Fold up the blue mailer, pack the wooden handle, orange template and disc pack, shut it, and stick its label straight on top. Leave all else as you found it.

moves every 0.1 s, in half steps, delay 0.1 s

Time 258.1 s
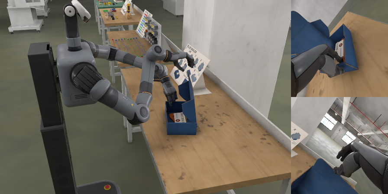C528 R553637603551585515581447524031t517523624i526570625m506571625r485571621e486664523 L537706627521598499465508593002t517467624i525441625m506456575r487460567e439638676

Lt500498499i500504499
L500500498t501486495i499513494m500500499r500500498
Lt503475491i498522489m500500497r500500497
Lt503479493i499518492
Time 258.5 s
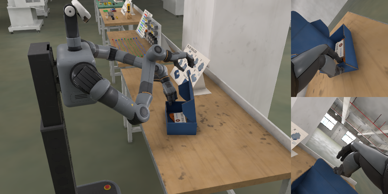C528 R553637603551585515582447524031t517523624i526570625m506571625r485571621e486664523 L537706627521598499465508593000t516466624i524445625m506456575r487460567e439639676

L500498500t503481494i499515493m500500497r500500497
Lt504481493i499517492m500500497r500500497
Lt504478492i498521490m500500497r500500497
R500498498 Lt504477491i498522489m500500497r500500497
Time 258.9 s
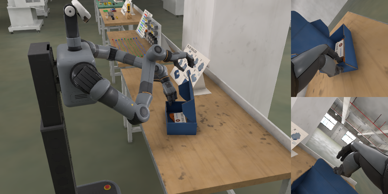C528 R553637603551585515581447524031t517523624i526570625m506571625r485571621e486664523 L537706627521598499465508593000t516464623i524445625m506456571r487460563e439639676

Lt504475490i498523488m500500497r500500497
Lt505473488i498526486m500500497
Lt506470486i498529483m500500497r500499497
L498496498m500500497
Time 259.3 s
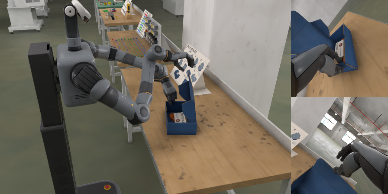C528 R553636603551585515582447524031t517523624i526570625m506571625r485571621e486664523 L537706627521598499465508593000t515463623i524446625m506456567r487460559e439639676

hold
Lm500499498r500499499
hold
hold
L490500502500496500500t506474489i498526486r500499500
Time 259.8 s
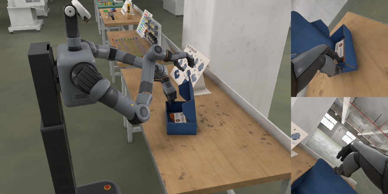C528 R553636603551585515582447524031t517523624i526570625m506571625r485571621e486664522 L537706627521598499465508593000t515463623i524446625m506455563r487458557e439638676

R498500500 L476498501500490500500t506476490i498524487
L462498501502484500500t506478491i498522489
L456498501502482500500t505479492i498521490
L450500499500478500500t505480492i498520490
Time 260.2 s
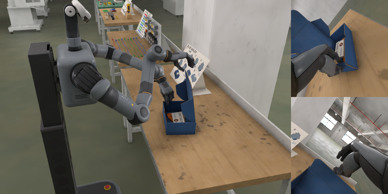C528 R553637603551585515582447524031t517523624i526570625m506571625r485571621e486664522 L531706627521598502457508590000t516463623i524445625m506455563r486457557e434637680

R500500500 L448500497500476500500t505481493
L448500495500476500500i498519491
L450498495500478500500
L458498495498482500500
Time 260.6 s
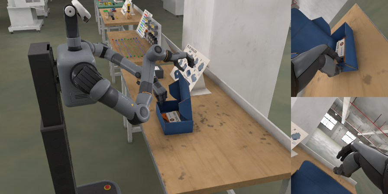C528 R553637603551585515582447524031t517523624i526570625m506571625r485571621e486664523 L520706627521598505442508581000t515464623i524446625m506455563r486457557e423636684

L470498495500486500500
L484498498500492500500t506482493i499518491
hold
L500500500
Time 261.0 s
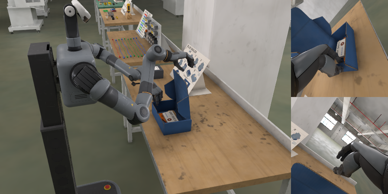C528 R553637603551585515582447524031t517523624i526570625m506571625r485571621e486664523 L514706626520598506435509576000t515464623i524446625m506455563r486457557e416638685

Li499518492
R494502498i500499500m500499500r500499500 L500498498
R462516489500506500500e492514486
R434532483500512500500e480524480
R448544487
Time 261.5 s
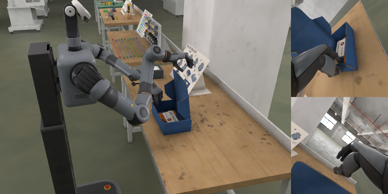C528 R550638602551585514582447522030t517523624i526570625m506570625r485570621e485665521 L515706626520598506435509576000t515464623i524446625m506455563r486457557e416638685

R480550496t500501500
R502556500
R510552502
R506530502
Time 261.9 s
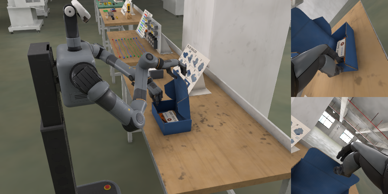C528 R544649600552585512582447519029t517524624i526569625m506570625r485570621e480671517 L514706626520598506435509576000t516464623i524446625m506455563r486457557e416638685

R500510502
hold
hold
R500500500
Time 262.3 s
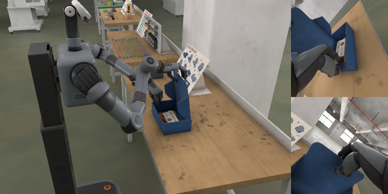C528 R544653601552585512583447519029t517524624i526569625m506570625r485570621e479672516 L515706626520598506435509576000t516464623i524446625m506455563r486457557e416638685

hold
Rt500505500i499494500m500495500r500495500
Lt507482494
Rt500505500i499494500m500494500r500495500
Rt500504500i499494500m500494500r500495500
Rt500504500i499494500m500494500r500495500
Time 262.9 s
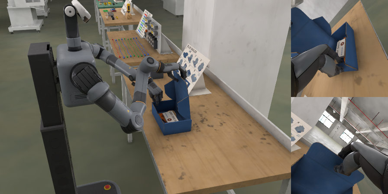C528 R544653601552585512583447519018t517529624i525563625m506564625r486565621e479672516 L515706626520598506435509576000t516464623i524446625m506455563r486457557e416638685

Rt500504500i499493500m500494500r500495500
Rt500505500i499493500m500494500r500494500
Rt500505500i499493500m500494500r500494500
Rt500505500m500494500r501494500
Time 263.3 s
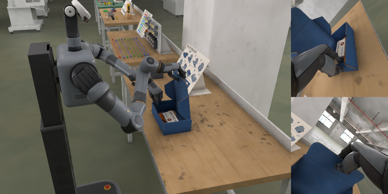C528 R544653601552585512583447519005t517534624i524555626m506557625r486558621e479672516 L515706626520598506435508576000t516464623i524446625m506455563r486457557e416638685

Rt500501500i500496499m500499500r501494500
Rt501515494i499489495m500497497r501492500
Rt503529487i499482492m500494496
Rt505538480i498479489m500491495r501493497
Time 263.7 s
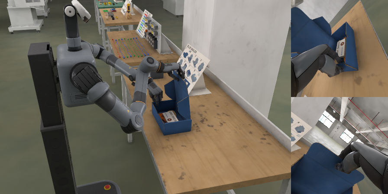C528 R544653601551585512583447519000t517536624i524551625m506553624r487552622e479672516 L515706626520598506435509576000t516464623i524446625m506455563r486457557e416638685

Rr501490495
Rm500491495
Ri498479490r501491496
hold
hold
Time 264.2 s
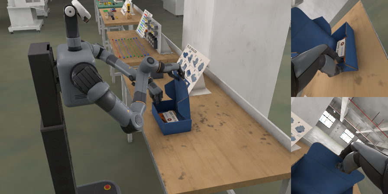C528 R544653601551585512583447520000t516537623i524551625m506552623r487552622e479672516 L515706626520598506435508576000t516464623i524446625m506455563r486457557e416638685

hold
hold
R498496498
hold
hold
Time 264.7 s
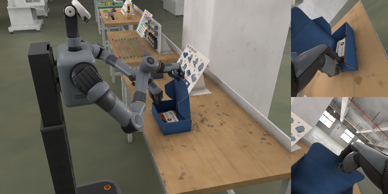C528 R544653601551585512583448520000t516537623i524550625m506551623r487551622e479672516 L515706626520598506435509576000t516464623i524446625m506455563r486457557e416638685

hold
R496500498504502484500t507536481m500492496r501491495
R492500494507502468500
R490504494509502462500e489510456 Lt508481493
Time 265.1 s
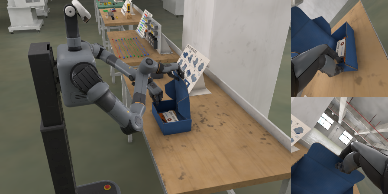C528 R544652601557581514579441518000t516537623i524550625m506551623r487551622e478672515 L515706626520598506435509576000t516464623i524445625m506455563r486457557e416638685

R494506496509500462500
R498510500507500468500
R500512500507502474500
R498514500504502478500
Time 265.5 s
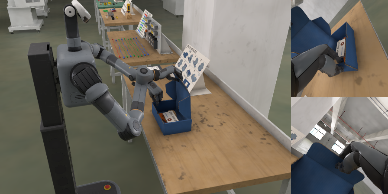C528 R543653601574564518563423515000t517537623i524550625m506551623r487551622e476674506 L515706626520598506435508576000t516464623i524445625m506455563r486457557e416638685

R496514498504500482500
R498510498502500490500
hold
R504506498500502498500
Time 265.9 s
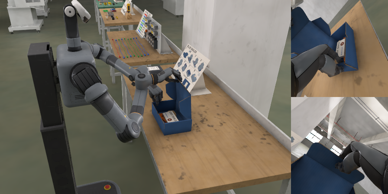C528 R542655601580557519555418513000t517537623i524550625m506551623r487552622e474675503 L515706626520598506435509576000t516464623i524445625m506455563r486457557e416638685

L500498502
hold
R504506496500502498500
R502516496502502492500
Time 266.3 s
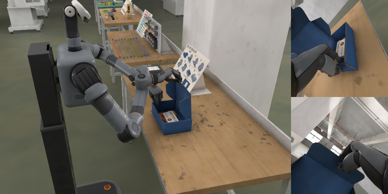C528 R542655601580556519555417513000t517537623i524550625m506551623r487552622e474675503 L515706626520598506435509576000t517464623i524445625m506455563r486457557e416638685

R500526496504500486500
R500534496504500486500
R502538496502502490500
R506536496
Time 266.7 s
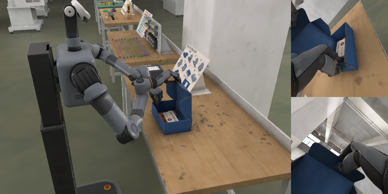C528 R541658601585548522546412512000t517538623i524551625m506552624r487552622e473675501 L515706626520598506435509576000t517463623i524445625m506455563r486457557e416638685

R508534498t505526488i499484492m500494497r501492496
R504528498500502506500t502510497i500495498m500498499r500498499
R496524498498500510500t500500499i500501500m500501500r500501500
R494524498496500516500t500500499i500502500m500502500r500502501
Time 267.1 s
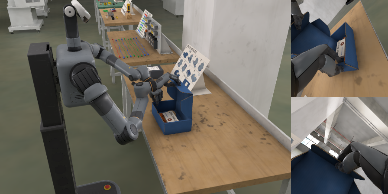C528 R541661600586547521546412511000t517537623i524552625m506552623r487552621e472675500 L514706626520598506435509576000t517464623i524445625m506455563r486457557e416638685

R496528498496502520500i500500499m500501500e492504502
R496530498496502522500t500501500i500499499r500501500
R496534498496500522500t500498500i500502499m500502500r500504499
R500536498493500524500t500493500i501511499m500508500r499512498
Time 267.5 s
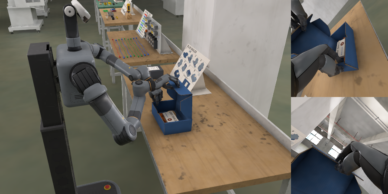C528 R538665600579557520556418514010t516532624i524557626m506559625r487556623e471676501 L514706626520598506435509576000t517464623i524445625m506455563r486457557e416638685

R504538500493500526500t500499499i501506498m500503499r499508499
R508538500493500526500t501495499i501509498m500505499r499510499
R508534500495500524500i500505499m500502499r500503500
R510532502496502522500t501492499i501509499m500505499r499507500
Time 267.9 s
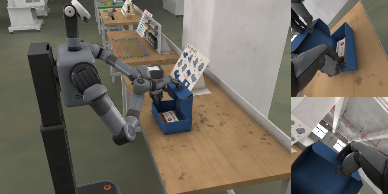C528 R538671600570570517567428517027t517525623i525567624m506570625r486567621e469677502 L514706626520598506435509576000t517464623i524445625m506455563r486457557e416638685

R510528502496502518500t500494500i500504501r500504500
R508524502t500495501i500505501m500507500r499507500
R504520500t500499501i500502501r500504500
Rm500501501
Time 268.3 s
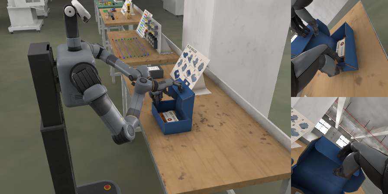C528 R539675600564576516573434518042t517518623i526576625m506576624r485573621e468678504 L515706626520598506435509576000t517464623i524445625m506455563r486457557e416638685

Rt500501500m500498501
hold
Ri500497500m500498500
R500506500t500497500i500500501m500502500r500503500 Lt507478491i498523488
R486496500 Lt509468484i498533479m500500501
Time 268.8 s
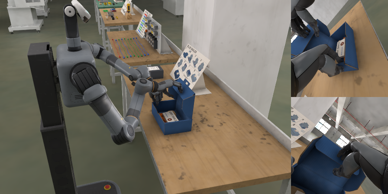C528 R539676600564576516573435518041t517519624i526577625m506575625r485575621e468678504 L515706626520598506435509576000t517464623i524445625m506455563r486457557e416638685

R472484499498498504500i500501500r500503500 Lt509465481i497536476
R464476497498498506500t500496500i500502500m500503500r500503500 Lt510467483i498533479
R464472493498500510500t500498500i500501499m500502500r500502500e498502504 Lt507476490i498524487m500500499
R470468493498500512500t500495500i500505500m500505500r500505500 Lt503492498i499509497
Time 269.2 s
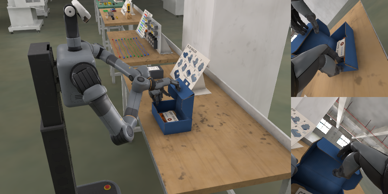C528 R534672600562577516575436519046t517516624i526578625m506578625r485578621e467679504 L515706626520598506435509576000t516463623i524446625m506455564r486457557e416638685

R478466492496500514500t500498500i500502500m500503500r500502500 Lt500501500i500499500m500500499
R486464494496500516500t500494500i501506500m500507500r500505500 Lt500501500i500499500
R492464498496500518500t500498500i500502500m500504500r500502500 L500498498t500502500i500499500m500500501
R500466500494500518500t500496500i500504500m500504500r500504500 Lt501502500i500499500
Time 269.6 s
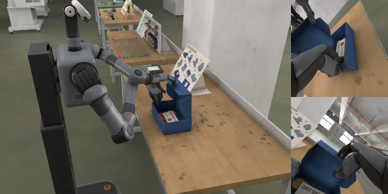C528 R529665598554583514581444520054t517512624i527582625m506583625r484582621e467679507 L514706626520598506435508576000t515466624i524443625m506455563r486457557e416638685

R506470502496500516500m500501500r500503500 L500496502500500502500i500499499
R506482500498500510500 L498482514500504506500t502506499i501493499m500501503r500501503
L493466528498508510500t501511500i501487500m500501507r500501505
Rt500499500 L491456536498508512500t500516500i502480499m500501507r500501505
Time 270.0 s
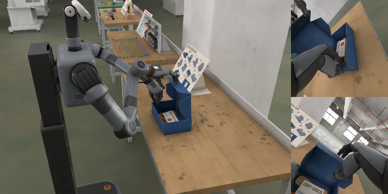C528 R529660598544589511586455522061t517508624i527586625m506586625r484586621e470678514 L514704627518598506436507576004t516468624i525440625m506455564r486457557e416635686

L491454542498510514500t500516500i502478498m500500506r500501505
L489466556496514520500i501487500m500500504r500501505
R500500502 L492478570493518524500t500501500i500502501m500500503r500501504
L516494572496522516500t500502500i500503501m500500502
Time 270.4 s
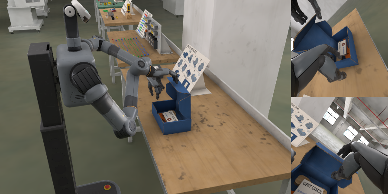C528 R529659598544589511586455522062t517507624i527586625m506586625r484586621e470677514 L512695637508600503441502581033t517486623i527417624m506456573r487459564e416624689

L544510571498522508500t500507500i500496500
R502500498 L567520558498518504500t500513500i501488500e571530476
L581524540500514502500i501490500e587532464
L592524522502510500500t500506500e593532452
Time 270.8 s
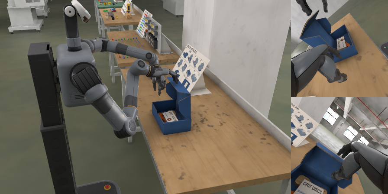C528 R529659598544589511586454522062t517507624i527586625m506586625r484586621e470678514 L519697652500600499454501589040t517492624i527415625m506456574r487459566e426627686

L596524508502508500500e599530438
L590522502502506500500e598520430
L584520500502506498500e596508420
R498500502 L560514501502504498500e574502430
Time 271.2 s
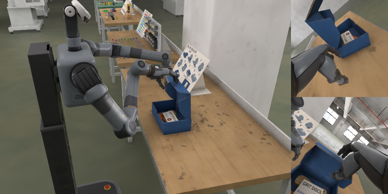C528 R529660598544589511586455522062t517507624i527586625m506586625r484586621e470678514 L539702654499600499461501592049t517498623i528410625m506456574r487459566e447633673

L528506501
hold
hold
hold
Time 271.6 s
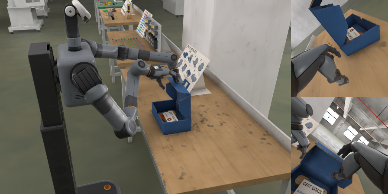C528 R529660598544589511586455522062t517507624i527586625m506586625r484586621e470677514 L547704654500600499463500593049t517498624i528410625m506456574r487459566e457634663

hold
R502500498
R502500498 L502502498
R502500498 L502502498
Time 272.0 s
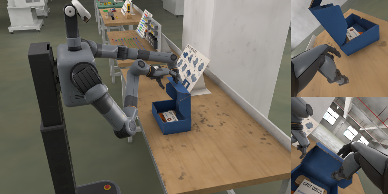C528 R529660598544589511586455522062t517507624i527586625m506586625r484586621e470677514 L547704654500600500462500593049t517498624i528410625m506456574r487459566e457634663

hold
hold
hold
R512498508498500516500t500504500i500497500m500495500r500495500e534480513 L506502486500502500500
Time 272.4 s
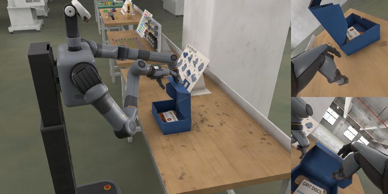C528 R529660598544589511586455522062t517507624i527586625m506586625r484586621e470677514 L547704654500600500462500593049t517498624i528410625m506456574r487459566e458634663

R526494515495500532500e553464533 L515504470500504500500
R534490519495498538500t500504500e557456537 L519506464500506500500
R532492519495498540500m500499500e559448531 L517508464500506500500
R530492519495500538500t500510499i500495499m500497499e559442523 L515506464500506500500
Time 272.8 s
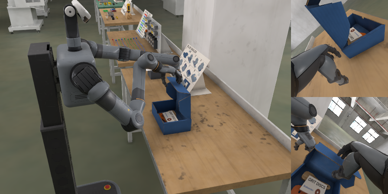C528 R534659601523597509594476523055t517511624i527583625m506582625r484582621e479671519 L550705648500600500465500594049t517498624i528410625m506456574r487459566e461634659

R530490517495500538500t500501500i500500499m500499500e553440523 L515504462
R530490519495498538500t500508499i500495499m500497499e545442527 L513504464500504500500
R532492519495498538500t500496500i500501500m500501500e541442527 L513506464
R532494521495498538500e537438529 L513504464500502500500
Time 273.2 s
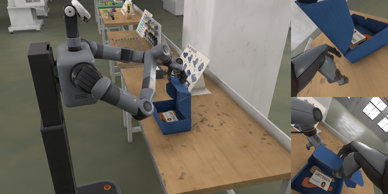C528 R540658605494600504597505524047t517516623i527580624m506580624r484581621e491658524 L553707640500600500469500595049t517498624i528410625m506456574r487459566e465634652

R530496519495498536500t500495501e531438525 L511504464
R524504515497500526500t500497500e520456520 L509502464
R520514508500500518500t500499500e508478514 L509502462
R512524506t500501500 L507502460
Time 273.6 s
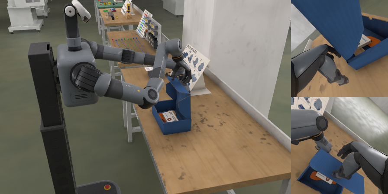C528 R545658608470595501593529524053t517511624i527581624m506581624r484581621e497646530 L556707633500600500469500595049t517498624i528410625m506456574r487459566e467634647

R508532502 L507502462
R496534498 L503502468
R484530496 L499502476
R476526493 L494502482
